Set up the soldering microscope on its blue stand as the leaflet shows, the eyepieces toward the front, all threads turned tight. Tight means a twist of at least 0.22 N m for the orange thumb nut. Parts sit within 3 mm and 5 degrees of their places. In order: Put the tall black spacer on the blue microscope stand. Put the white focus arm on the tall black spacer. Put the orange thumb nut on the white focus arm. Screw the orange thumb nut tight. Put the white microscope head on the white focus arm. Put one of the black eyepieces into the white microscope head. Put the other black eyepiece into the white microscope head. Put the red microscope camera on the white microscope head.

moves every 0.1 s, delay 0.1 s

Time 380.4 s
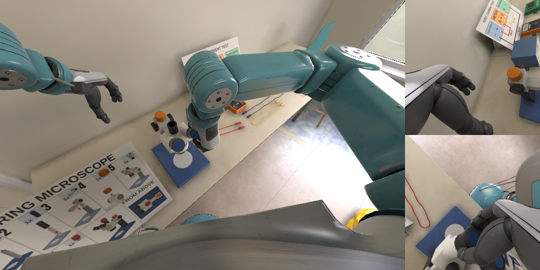C555 R495585311453570553546571446032t515521624i521569626m504568626e569541317 L433573323500600500497500400069t515495625i521411626m504412626e374527255

R501498498t500498500i500502500m500502500 L488526494500531500500t501491500i500505500m500503499
R503496497t500498500i500502500m500503500 L488525494500532500500t500499500i500501500m499500500
R505493495t500493500i500508500m500510500 L489523496500530500500t500494500i500503500m500503500
R508488491t500489500i500512500m500514500 L491518497500524500500t499503499i500499499m500499500
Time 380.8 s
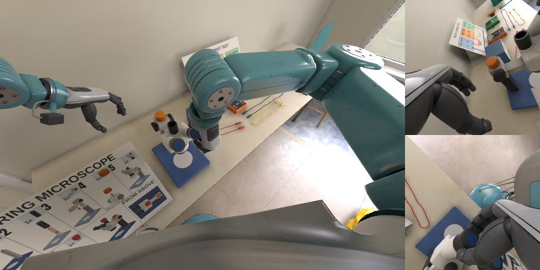C555 R495584310453570553546571446036t516519624i521571626m504570626e569541317 L429582321500600500460499409062t516491625i521414626m504414625e370534246

R512481487t500492500 L494513498500518500500m500499500
R518469481 L495511498500516500500t500504500
R522460478t499499500 L495511497500516500500t500502500
R522454481i500501500e514464495 L495511497500516500500
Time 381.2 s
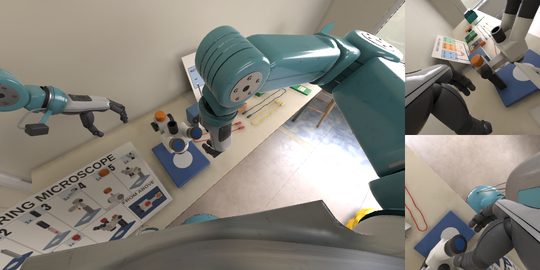C555 R502574303453570553546571447058t516510624i521583626m504584626e572536316 L426589320500600500432500426066t515494624i521413625m504413625e369537244

R520453485e518455491 L495511498500516500500
R519453488e517458488 L495511498500516500500e501504503
R517456490 L494513497500519500500e502503506
R514464492 L492518496500525500500e503505509
